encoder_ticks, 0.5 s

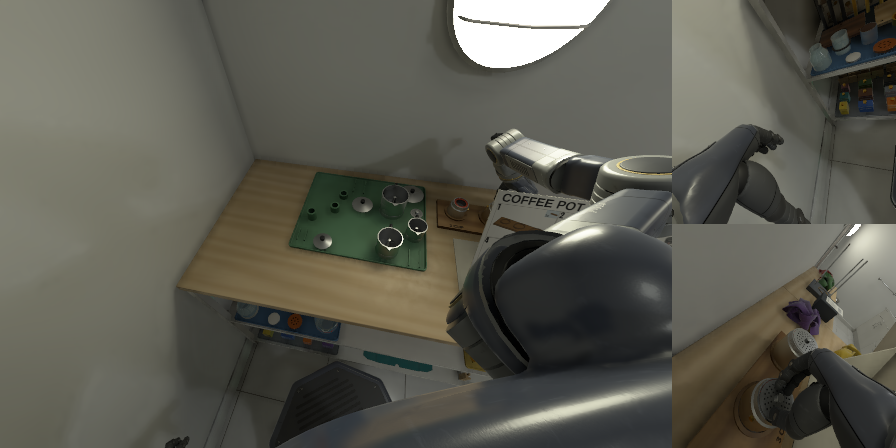R joints 76 87 -117 50 67 -74 106, 343 -726 893, 1 0 -100, -52 -86 0, 22, tips 15 28 124, 24 65 126, 6 64 125, -10 40 61, -22 39 55. L joints -35 -54 21 75 12 9 20, 140 363 602, 0 0 -100, -100 -10 0, 96, tips 15 12 123, 21 -106 124, 4 -106 125, -13 -107 122, -28 -104 102. Torso joints 606. Base. Camera 99 -32 1459, 55 -25 -80, -41 -91 0
2913,3039,718,2617,2811,1210,3256,22,15,28,124,24,65,126,6,64,125,-10,40,61,-22,39,55,1654,1437,2286,2906,2189,2153,2272,96,15,12,123,21,-106,124,4,-106,125,-13,-107,122,-28,-104,102,606,0,0,2048

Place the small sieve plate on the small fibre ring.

2915,3043,721,2622,2811,1206,3255,20,15,29,124,24,64,126,6,65,125,-10,40,66,-21,39,60,1654,1437,2286,2906,2189,2153,2272,96,15,12,123,21,-106,124,4,-106,125,-13,-107,122,-28,-104,102,606,0,0,2048
